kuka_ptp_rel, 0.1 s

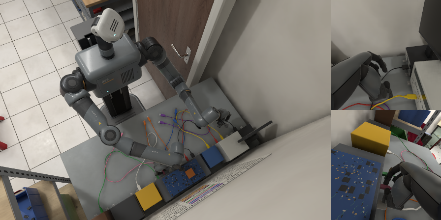R joints 77 10 -74 40 -126 100 -23, 622 -20 41, 28 4 -96, -27 -96 -11, 0, tips 14 36 107, 25 56 110, 6 45 63, -14 43 56. L joints 22 24 -4 95 -13 -110 115, 576 431 122, 39 5 -92, 33 -94 9, 13, tips 17 -26 108, 26 -67 109, 6 -44 74, -13 -40 67. Torso joints 695. Base. Camera 674 -149 1342, -26 25 -93, 53 84 7

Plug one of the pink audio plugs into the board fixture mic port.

R: PTP_REL {A1 0.27, A2 -0.71, A3 0.10, A4 -1.71, A5 -0.11, A6 -0.50, A7 -0.83}
L: PTP_REL {A1 0.06, A2 -0.01, A3 -0.03, A4 -0.11, A5 0.01, A6 0.03, A7 0.02}
L: GRIP(13.0)
